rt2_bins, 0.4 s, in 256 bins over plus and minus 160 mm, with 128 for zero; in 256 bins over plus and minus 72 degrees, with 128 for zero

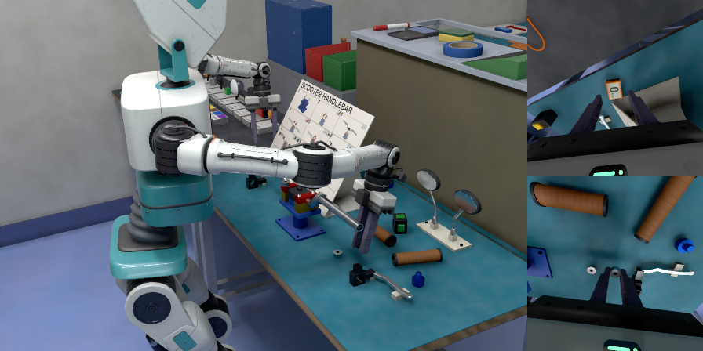R 504 -194 60, -25 -6 -97, 26 -96 0, 23. L 394 613 73, -2 -26 -97, 100 -5 -1, 62. Base. Camera 40 -1574 930, 14 90 -41, 98 -17 -5

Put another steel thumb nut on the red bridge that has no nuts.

0 127 142 137 128 128 128 255 128 128 128 128 128 128 132 128 128 128
